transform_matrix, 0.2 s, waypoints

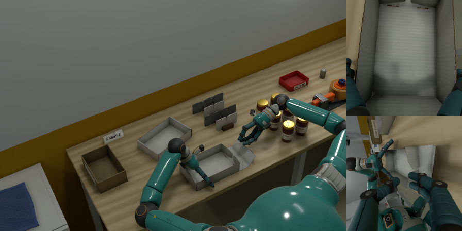R 521 -221 100, 6 84 -53, -3 -53 -85, 18, tips 0 -18 146, 12 16 147, -12 18 147. L 536 -4 17, -4 -46 -89, -100 6 1, 126, tips 0 102 125, 12 -103 128, -12 -102 128. Camera -514 709 1444, 66 -37 -65, -54 -84 -6
right matrix: 0.998 -0.031 0.063 0.521 -0.070 -0.532 0.844 -0.221 0.007 -0.846 -0.533 0.100; gripper: 0.018; thumb: 0.000 -0.018 0.146; index: 0.012 0.016 0.147; middle: -0.012 0.018 0.147
left matrix: -0.050 -0.998 -0.041 0.536 -0.884 0.063 -0.463 -0.004 0.464 0.013 -0.886 0.017; gripper: 0.126; thumb: 0.000 0.102 0.125; index: 0.012 -0.103 0.128; middle: -0.012 -0.102 0.128

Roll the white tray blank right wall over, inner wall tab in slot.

right matrix: 0.998 -0.032 0.060 0.521 -0.068 -0.532 0.844 -0.250 0.005 -0.846 -0.533 0.093; middle: -0.012 0.017 0.147
left matrix: -0.051 -0.998 -0.035 0.536 -0.882 0.061 -0.467 -0.004 0.469 0.007 -0.883 0.003; thumb: 0.000 0.097 0.129; index: 0.012 -0.102 0.128; middle: -0.012 -0.101 0.130
